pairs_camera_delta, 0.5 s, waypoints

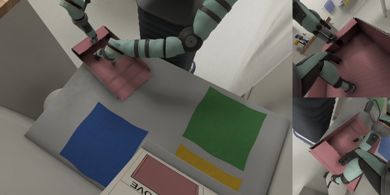R -274 -300 894, -34 -5 94, 60 76 26, 40, tips 13 13 104, 18 65 106, 3 66 105. L -198 -180 918, 1 36 93, 89 42 -17, 76, tips 14 3 104, 18 -86 105, 3 -85 105. Base. Camera 1598, -3 -36 -93

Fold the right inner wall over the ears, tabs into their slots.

R: position x=-4 y=+0 z=+10 rotation rx=-2.7 ry=+2.6 rz=-0.9 grip=+2 thumb thumb_x=+0 thumb_y=+0 thumb_z=+0 index index_x=+0 index_y=+4 index_z=+0 middle middle_x=+0 middle_y=+0 middle_z=+0 | L: position x=+3 y=+4 z=+7 rotation rx=-0.3 ry=+0.9 rz=-0.6 grip=-4 thumb thumb_x=+1 thumb_y=-1 thumb_z=+0 middle middle_x=+1 middle_y=+6 middle_z=+1 | base forward=+1 left=+0 turn_left=+0.0
